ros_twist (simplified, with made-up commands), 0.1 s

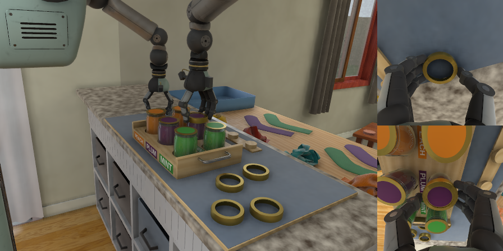R 491 -15 121, 1 -1 -100, 99 15 1, 69, tips 0 -44 144, 23 35 146, 0 43 146, -23 37 146. L 549 361 30, 0 0 -100, -90 44 0, 66, tips 0 42 145, 23 -35 146, 0 -41 147, -23 -35 147. Camera -21 -736 399, 52 78 -34, 84 -54 4

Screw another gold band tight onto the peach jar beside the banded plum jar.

right_twist: {linear: {x: 0.000, y: 0.002, z: 0.014}, angular: {x: 0.00, y: 0.00, z: 0.00}}
right_gripper: {position: 0.068}
right_thumb: {thumb_x: 0.000, thumb_y: 0.000, thumb_z: 0.000}
right_index: {index_x: 0.000, index_y: 0.000, index_z: 0.000}
right_middle: {middle_x: 0.000, middle_y: 0.010, middle_z: 0.001}
right_ring: {ring_x: 0.000, ring_y: 0.000, ring_z: 0.000}
left_twist: {linear: {x: -0.007, y: -0.017, z: 0.067}, angular: {x: 0.00, y: 0.00, z: 0.00}}
left_gripper: {position: 0.051}
left_thumb: {thumb_x: 0.000, thumb_y: 0.000, thumb_z: 0.000}
left_index: {index_x: 0.000, index_y: 0.000, index_z: 0.000}
left_middle: {middle_x: 0.000, middle_y: 0.000, middle_z: 0.000}
left_ring: {ring_x: 0.000, ring_y: 0.000, ring_z: 0.000}
